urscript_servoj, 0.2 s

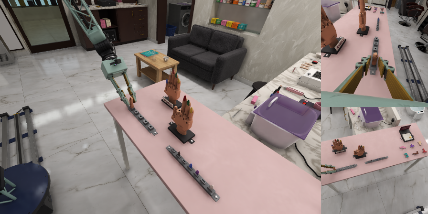R joints 2 65 93 -75 52 -27, 852 -289 882, 0 -76 -65, -100 0 0, 32. Torso joints 265. Camera 571 -895 1395, 49 58 -65, 79 -62 3
servoj([0.0400, 1.1371, 1.6310, -1.3042, 0.9011, -0.4793])
rq_move(209)
set_torso([0.265])

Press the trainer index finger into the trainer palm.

servoj([0.0408, 1.1361, 1.6327, -1.3055, 0.8977, -0.4790])
